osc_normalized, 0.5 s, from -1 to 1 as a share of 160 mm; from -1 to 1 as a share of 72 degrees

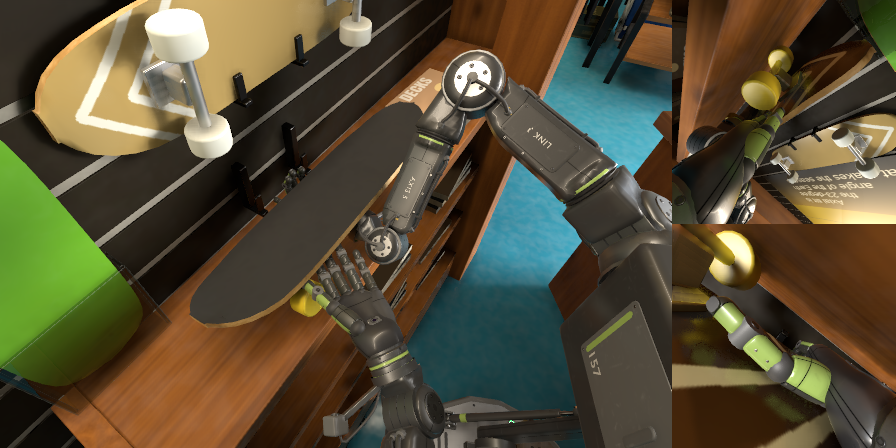R 564 -351 129, 60 -37 71, 61 -37 -70, 43, tips 123 24 23, 23 81 105, 5 84 111, -13 79 106, -40 123 85. L 455 -111 173, 27 -47 84, -51 67 54, 30, tips 55 -104 74, 26 -144 97, 5 -154 102, -17 -142 101, -40 -123 85. Camera 403 181 616, 12 -62 -77, -99 -15 -3

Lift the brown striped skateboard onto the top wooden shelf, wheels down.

[0.035, -0.013, -0.045, 0.000, 0.000, 0.000, -0.05, 0.000, -0.030, 0.053, 0.000, 0.000, 0.000, 0.000, 0.000, 0.000, 0.000, 0.000, 0.000, 0.000, 0.000, 0.000, 0.024, -0.016, 0.031, 0.000, 0.000, 0.000, 0.40, 0.000, 0.000, 0.000, -0.004, 0.002, 0.005, 0.000, 0.000, 0.000, 0.003, -0.003, -0.003, 0.000, 0.000, 0.000]
